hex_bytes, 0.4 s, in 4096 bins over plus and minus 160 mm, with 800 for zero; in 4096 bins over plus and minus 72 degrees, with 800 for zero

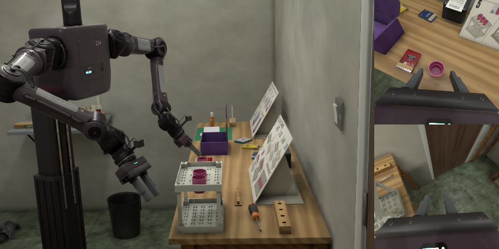R -139 572 1471, 55 77 -32, -50 0 -87, 34. L 9 694 2324, 62 77 16, 26 0 -97, 67. Base. Camera 787, -1 23 97, 100 5 0

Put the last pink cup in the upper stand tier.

800800800800800800B027F07FB8648078017F9632800800800
